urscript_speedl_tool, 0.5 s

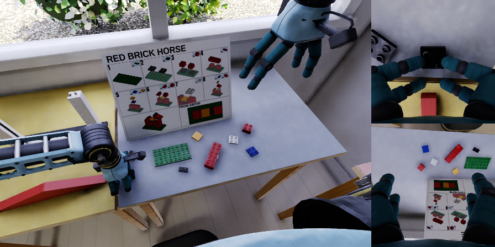R 193 238 315, 0 100 0, -96 0 -29, 112, tips 19 -66 131, 19 66 131, -19 66 131, -19 -66 131. L -200 572 209, 0 100 0, 27 0 -96, 20, tips 19 18 110, 19 -18 110, -19 -18 109, -19 18 109. Base. Head -17 53. Camera 570, 0 80 60, 100 0 0

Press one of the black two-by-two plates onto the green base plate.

speedl(in_tool([0.000, 0.000, 0.000, 0.00, 0.00, 0.00]), a=5) # right
rq_move(0) # right
set_thumb([0.000, 0.000, 0.000]) # right
set_index([0.000, 0.000, 0.000]) # right
set_middle([0.000, 0.000, 0.000]) # right
set_ring([0.000, 0.000, 0.000]) # right
speedl(in_tool([0.000, 0.000, 0.000, 0.00, 0.00, 0.00]), a=5) # left
rq_move(244) # left
set_thumb([0.000, -0.021, -0.018]) # left
set_index([0.000, 0.033, -0.028]) # left
set_middle([0.000, 0.031, -0.023]) # left
set_ring([0.000, -0.027, -0.022]) # left
set_base([0.000, 0.000, 0.000])
set_head([0.00, 0.00])
